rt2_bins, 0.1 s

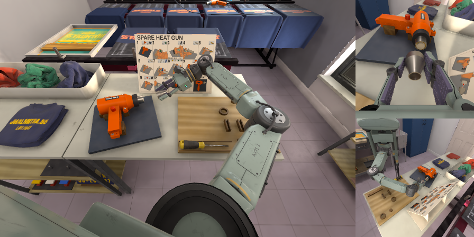R 699 281 90, -53 71 -46, 77 63 11, 41. Base. Head 20 50. Camera 228 26 533, 60 22 -77, 34 -94 0

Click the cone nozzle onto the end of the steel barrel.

0 125 139 124 131 137 125 183 128 128 128 128 128
